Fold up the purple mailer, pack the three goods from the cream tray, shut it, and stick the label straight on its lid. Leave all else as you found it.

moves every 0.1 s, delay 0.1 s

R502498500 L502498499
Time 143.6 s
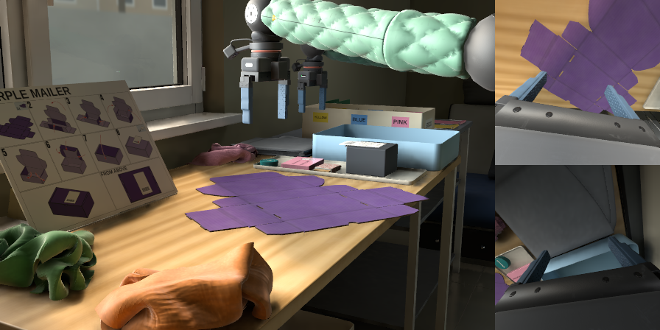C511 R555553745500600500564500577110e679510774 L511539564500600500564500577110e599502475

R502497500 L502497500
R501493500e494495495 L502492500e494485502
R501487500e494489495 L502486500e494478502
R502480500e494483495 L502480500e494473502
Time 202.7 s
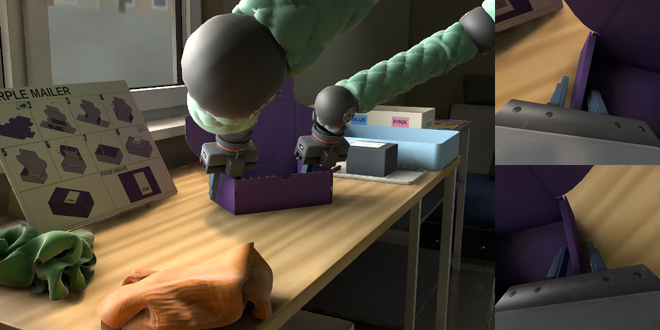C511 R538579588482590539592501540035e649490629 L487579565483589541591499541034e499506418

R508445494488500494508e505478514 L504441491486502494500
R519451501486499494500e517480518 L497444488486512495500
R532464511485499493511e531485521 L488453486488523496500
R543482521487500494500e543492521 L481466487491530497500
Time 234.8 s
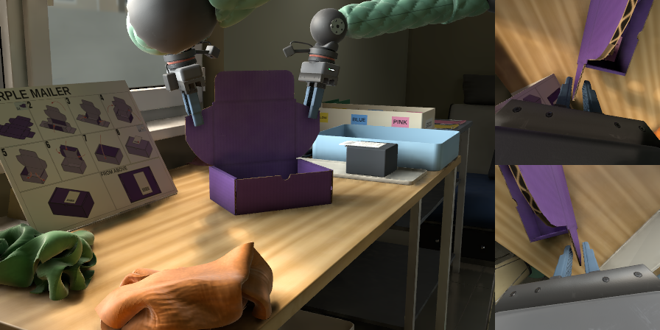C511 R538543606480598490462501593009e668463648 L473543578521597508540499408009e479487447

hold
R501499499500501501500 L501498499500498500500
R502498497500508501500 L503498496501490500500
R503498493501517501500 L505498492502480500500
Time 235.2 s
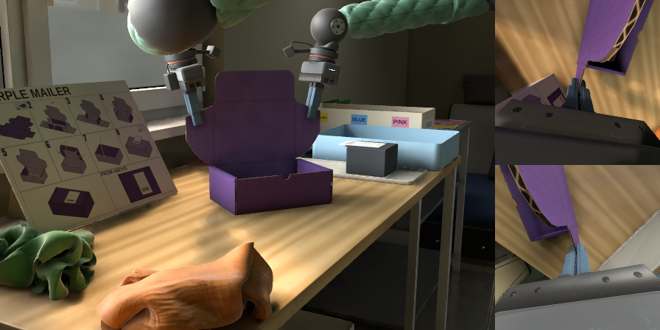C511 R538543606480598491463501593002e668463648 L473543578521597508541499409002e479487447

R504499488502526502500 L508498489503472501500
R504499485503532503500 L510499488504467501500
R503499484504536503500 L512499488505463501500
R501500483503538504500e486519489 L513500489505462500500
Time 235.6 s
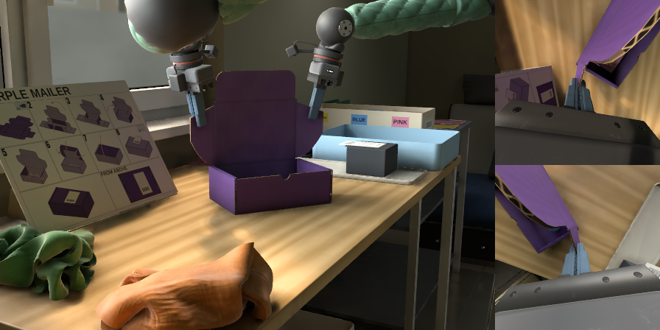C511 R540543602477597502496497600002e668466647 L476543574515597519571503430002e481486437

R500502483504538505500 L515501490506462500500
R498503484504538506500 L515502491507462499500
R496503484504538507500 L516502492508463499500e515516483
R495503484504537508500 L516502494509463498500
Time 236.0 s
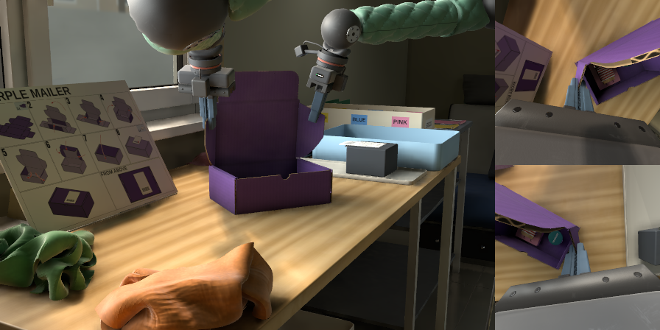C511 R539544596476595521549493587002e663475642 L481544570501595532598506479002e484486425

R495503486504536509500e477528477 L516502496509464497500
R495503487504535509500e477528476 L515503497510466496500
R496505488507529511500e480525477 L514504496513471497500
R498507488510521511500e484521479 L512506494515479500500
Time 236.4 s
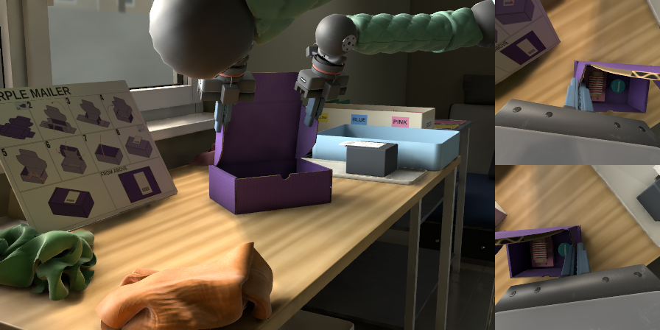C511 R537545590481590538587498548002e655487634 L487545567484590540595502532002e492496419

R503511487515513511500e485515483 L511511491519487503500
R506514486519505511500e486510486 L509514488521496507500
R508516486522500510500e485507487 L507516486522500510500e533511460
R508518487524498510500e483507486 L507518486523502511500e543519462
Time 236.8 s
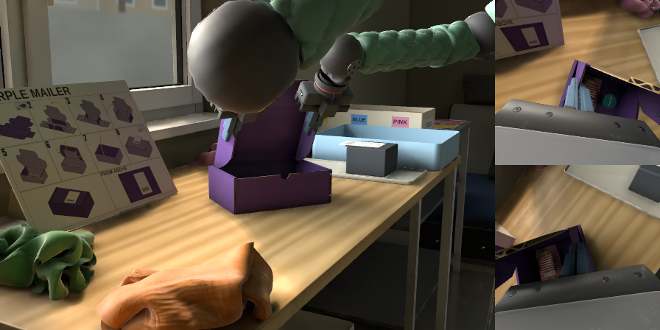C511 R537550584477577559595505530002e650493627 L491550564471577557586494550002e504503406

R507521489525498509500e480506484 L505520488523503512500e558533467
R507521492525497508500e479506483 L504521490522503513500e572545476
R506520494524497507500e479506482 L503520492520503513500e575546486
R505518496521497506500e481506483 L503518494517503512500e570542496
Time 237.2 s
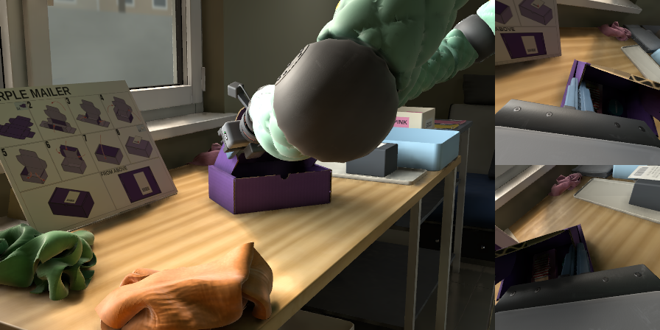C511 R539558580466549581593506536002e642495621 L492558559463548580589494545002e528516391

R504510498513499504500 L502511496510501507500e544526503
R503504499 L502505498504500503500e516511504
R501500500 Le496500503
R501500500501500500520 L501500500500500500520
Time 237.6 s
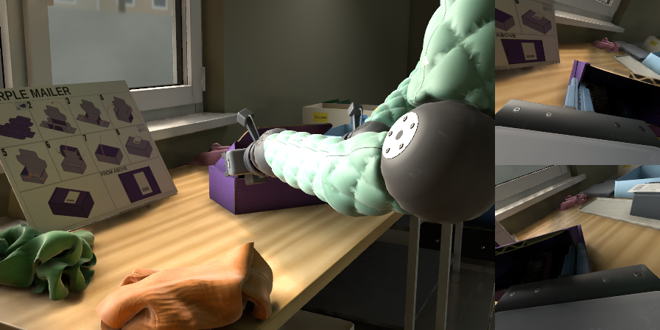C511 R540563578462530588592503539002e638497617 L493563557460529587590497542002e549528390

hold
hold
hold
R501498500
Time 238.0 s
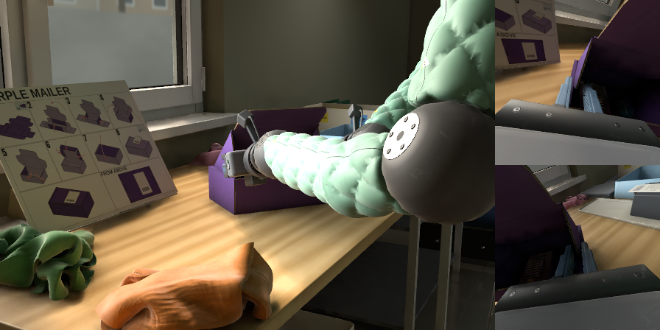C511 R540563578462529588592503539022e637497617 L493564557460529587590497543022e550528390

hold
hold
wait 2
R512494489499499499500 L502494488499501500500
R521489481498498497497e504499503 L503489477497502500510
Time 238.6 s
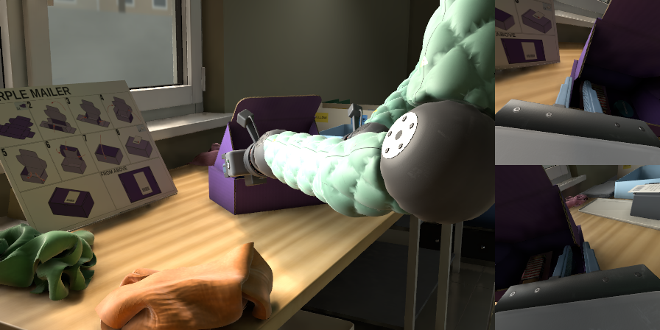C511 R540563579462529588592503539022e637497617 L493563557460529587590497543022e549528390

R522487485495494491500e506490512 L502486475493504501500e467463477
R518487494493491485500e510482520 L499484479488507501500e446450481
R516489500491489482497e513478524 L496483483484509501517e434441488
R513491504490489482500e514477523 L496484490483509501500e431438498
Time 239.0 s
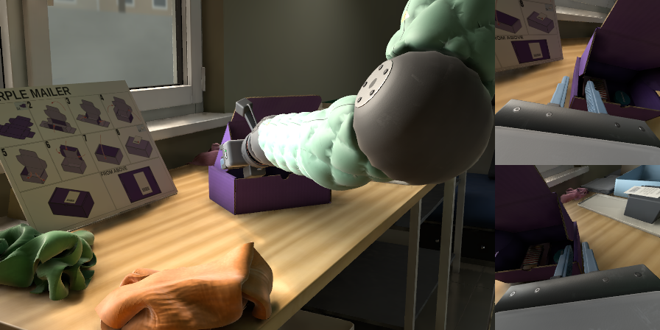C511 R548559573459540582588494546019e641493622 L493559548465537586593502537032e537513380

R510491508490489482500e513475522 L496485496482509501500e430438509
R509491509490489482500e512474521 L494485498481510502500e432437517
R509491509490488481497e512472521 L495485498481511502511e436436522
R510491510489487479500e512470521 L494484497479512502500e439434528
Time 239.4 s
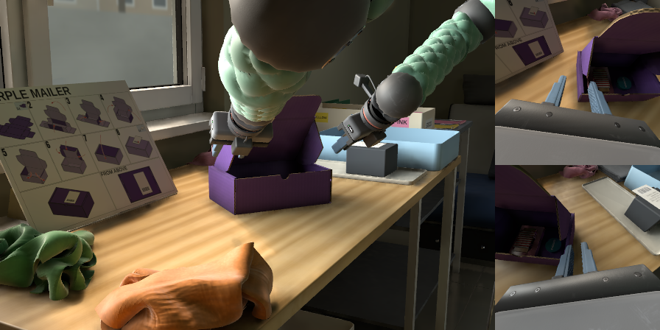C511 R552556576460561568576480562016e647483632 L490553546475558578597511522043e511488381

R510490512488486477497e512467520 L493482497477513502511e446439532
R508490514487484477500e513465520 L492481497475513502500e458454533
R505491517486481478500e513464519 L492480496474514501510e473480530
R499494524483478480500 L493479496473515501500e486508527
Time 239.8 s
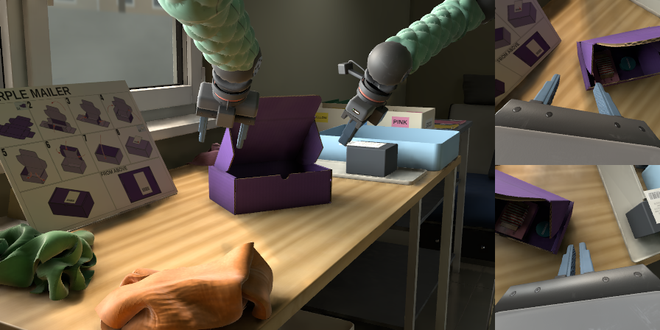C511 R555552580471582549553471580009e653469641 L487547545485579559598518500065e490464392

R491497531481475484500 L494479495472516501500e496534529
R484500536480474489500 L498479494474518501510e498538531
R481503536480475493503e511479509 L504481492478520499500e494524529
R479503536480476495490e504484505 L508482490481520497508
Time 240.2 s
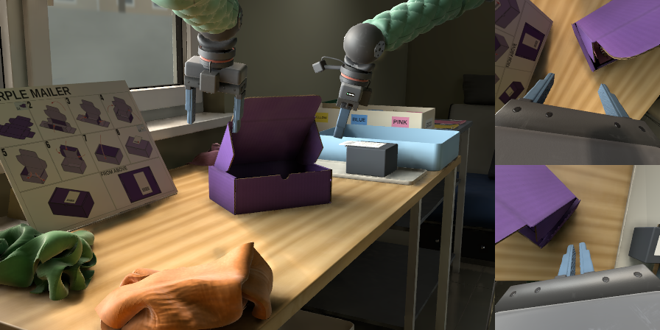C511 R552552592481597518516485598009e662455648 L484539542494596527595514471084e486469402

R479503535480477496500e495492500 L512484488484521495500
R480503534481477497500e492507496 L516485486486522494500
R475505531481477499500 L519485484486523493508
R466510524480478504500 L522483482485526492500
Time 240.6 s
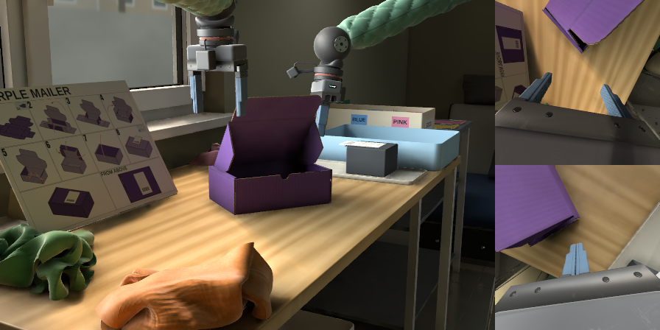C511 R543554607487598484482514597000e662451650 L488532538505600503581498441092e482469410

R458515508481483512500 L525482483484527490508
R454519490485493519500e483556474 L530481486483527489500
R460519479490500520500e488547477 L531483492484521490500
R470513479494503516500 L527487501487513492500
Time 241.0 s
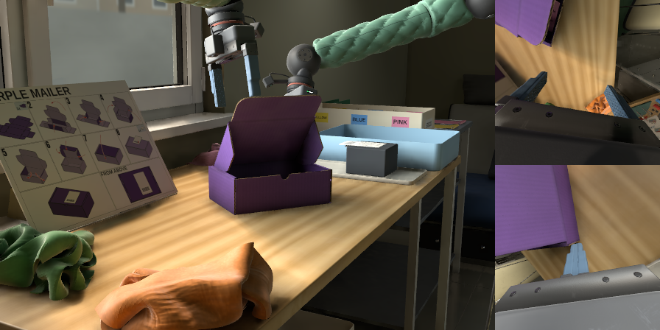C511 R526560612481588456456533584000e657470642 L498525531514596477552473419108e480471417

R479508485496503512500 L522491507489506494500e497520536
R482506487497502510500 L520492510491502495500e490500535
R483507487497502509500 L519492510492502496500e486488534
R482507486497502508500 L518492510491502496500e485485534
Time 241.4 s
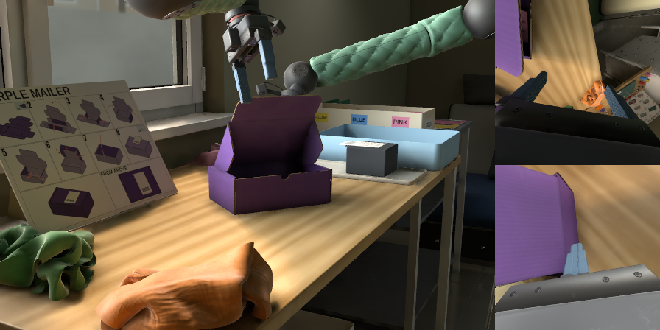C511 R515565605464579450453531583000e656481637 L507521532519589459537455419108e478476430

R480505485498501507500 L519492511491501496500e487485536
R478504484498501506500 L520492512491500496500e488485536
R477504482498501505500 L521492512491499496500e490486537
R479503484 L520492512492499496500e492489536
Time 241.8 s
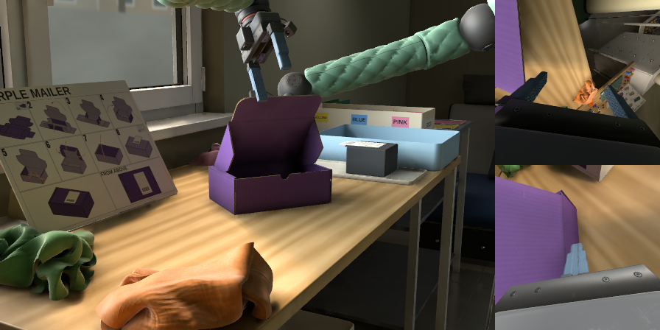C511 R506568599455573448451529582000e652488631 L515519537523582447533442425108e472469443

R483499485 L517493511493500496500e494491532
R492499487 L510497508e496493523
R500498489 L504500505e498496514
R505498494 Le500500507
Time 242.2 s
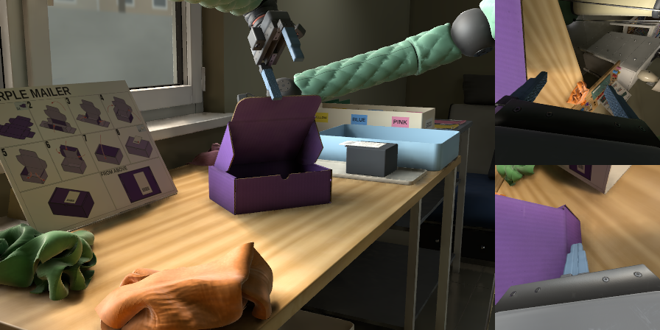C511 R498569593454571447451529582000e645491626 L521517542527574439530433432108e469463455

L502499500
hold
hold
hold
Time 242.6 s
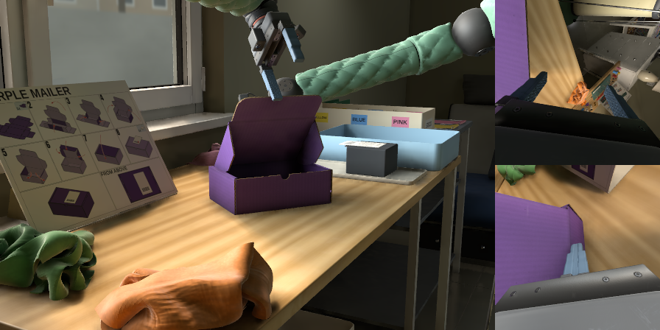C511 R499569592453571447451529582000e646491627 L521517542527575439530433432108e469463455

hold
hold
L502499500
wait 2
L501498500
hold
L501499500499500500500
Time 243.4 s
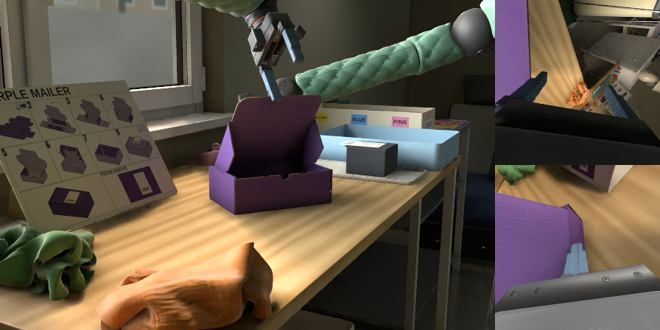C511 R499569592453571447451529582000e646491627 L521517542527575439530433432108e469463456

L501501500e499498507
L501502502e498495509
L500502503e498495509
L500502504e499498509
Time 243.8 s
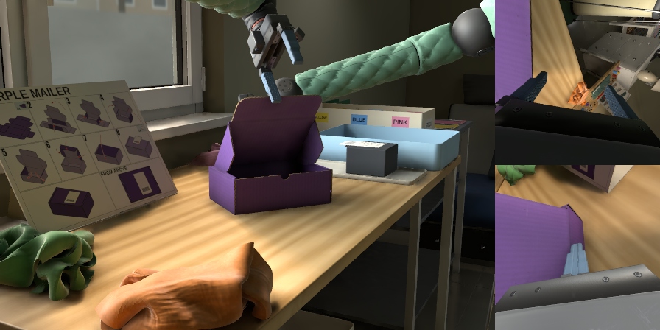C511 R499569592453571447451529582000e646491627 L521518543527574439530433432108e468461457

L500502504e498495509
L500502503e499496511
R502498499 L502498499e501505503
hold
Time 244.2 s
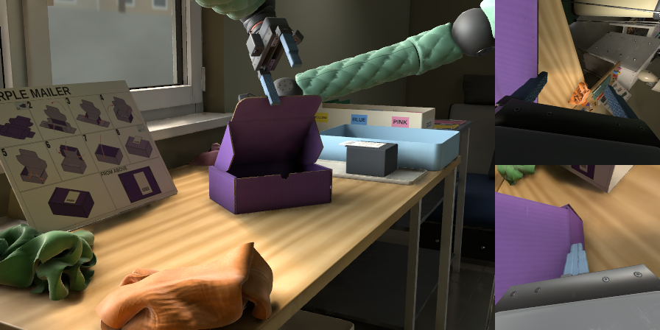C511 R499569592453571447451529582000e646491627 L520520544527574439530433432108e468459459

hold
hold
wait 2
L501502500
L501505500501500501500e499497506
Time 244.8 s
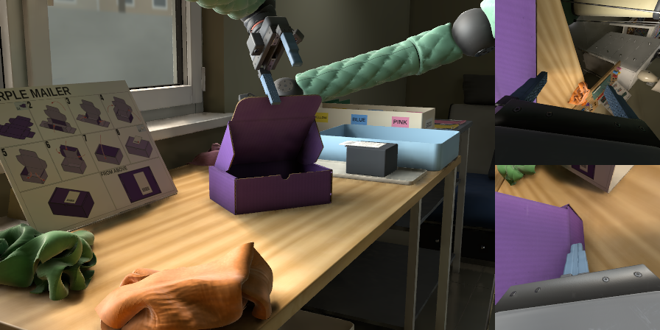C511 R499569592453571447451529582000e646491627 L520519544527574439530433432108e468460458

L503510496504500502500e498491501
L505515492506500503503e499494493
L506521488508500504500e501500488
L507523488508500504500e501503485
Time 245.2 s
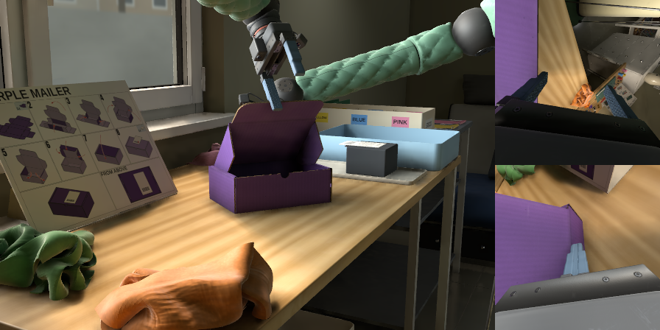C511 R499569592453571448451529583000e646491627 L521524541525578443532438428107e467457456

L506524489508500503500e502504487
L505523492507500503500
L503524495506499503500
L503525496505499503500
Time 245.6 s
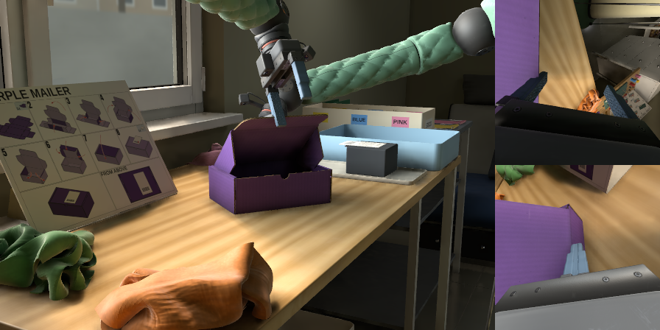C511 R499569593453571448452528583000e646491627 L524533536521585452534448422108e468457449

L502524499505500502500
L501521500505500502500
L500512501
L501503500
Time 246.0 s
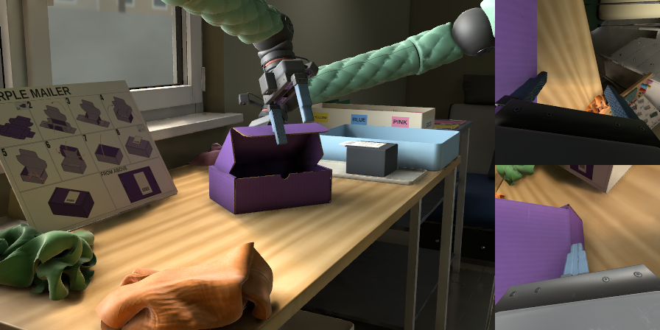C511 R499569593453571448452528583000e646491627 L524543535519588458536453419109e469459446

hold
hold
hold
L499511503503500502500
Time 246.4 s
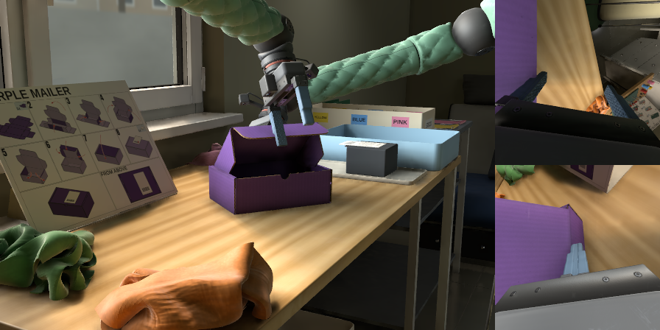C511 R499569592453571448451528583000e646491627 L524543535519589458536454419109e469460446

L498523507506500504500
L497527510506499504500
L496525511506499503500
L494526513513500506500
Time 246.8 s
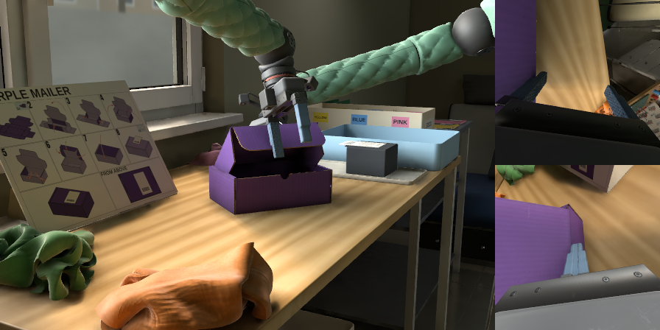C511 R499569592453571448451529583000e646491627 L523552538516592464538461416109e470462446

L493525515519500509500
L494522514519500509500e502502492
L496519511514500506500
L499518506509500504500
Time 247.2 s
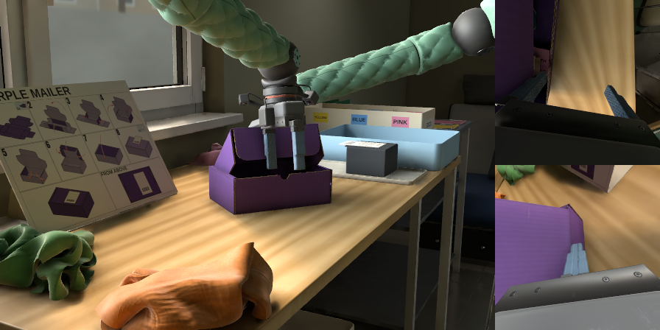C511 R499569592453571448451529583000e646491627 L520562544505599487541486410110e471464443

L501516501505500503500
L502509498500500501500
L503502496497500499500
L503499497497500498500
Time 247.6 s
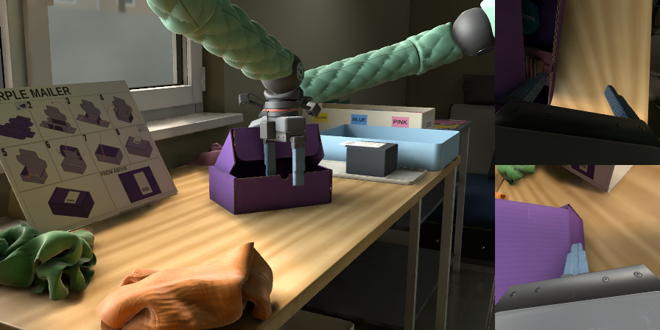C511 R499569592453571448451529582000e646491627 L520568544503600492541491409110e471466442

hold
L502498499
hold
hold
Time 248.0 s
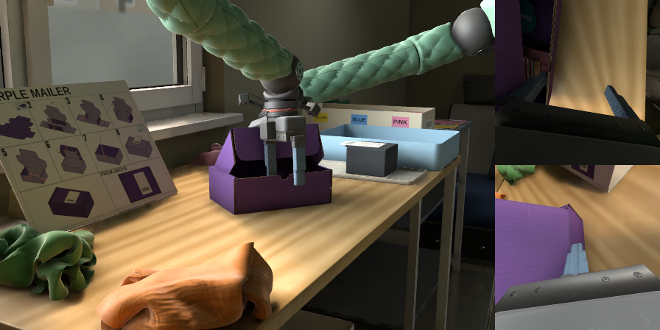C511 R499569592453571447451529582000e646491627 L520568544504599490541489409110e471466442

R507482506501500500500 L501499500
R513464510502500499500
R517453499507501498500e505462524
R519452481511502496500e497446526
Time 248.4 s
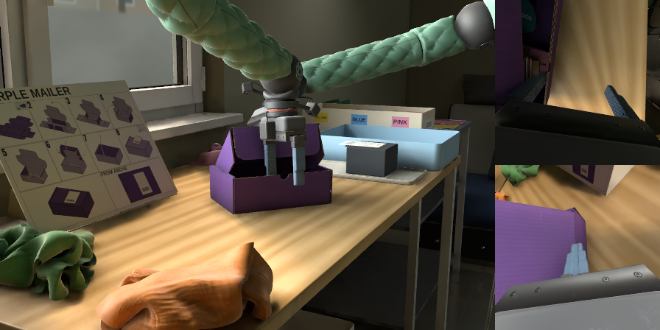C511 R502560594454573449452527583000e649487631 L520568544504599490541489409110e471466442

R518455467513502495500e488445519
R517463462512501495500e485452511
R514479463507500497500e485473502 L501499499501500501500
R511494468503500498500 L501500499503500502500
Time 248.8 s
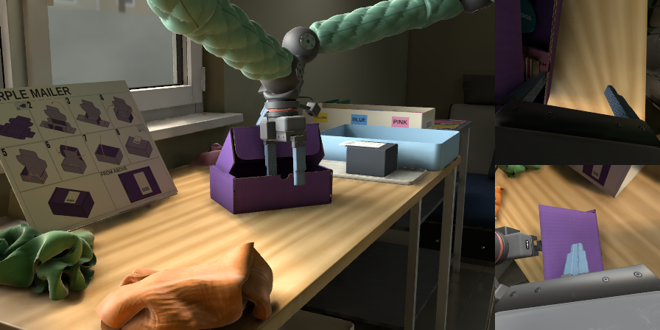C511 R509544581457583464455515588000e648463641 L520568544504599490541489409110e471466442

R509505478 L501502500504500502500
R507508485 L501503500506500503500
R506511490 L501505500508499504500
R506512490 L501506500511500505500
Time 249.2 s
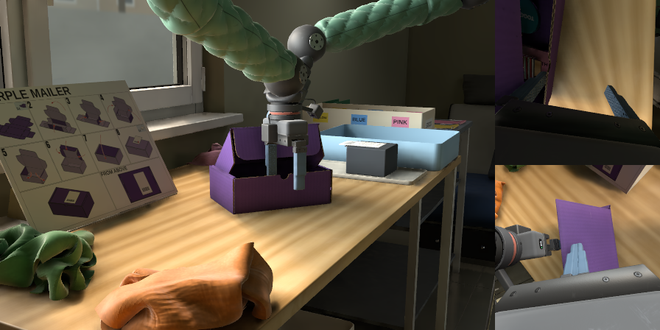C511 R512546573458584465456515589000e646461640 L520570544500600498541498409110e472465440

R505513490 L500507501514500506500
R505513491 L500508502515500507500
R504512493 L500507501512500506500
R504511494e496508495 L501504501509500504500
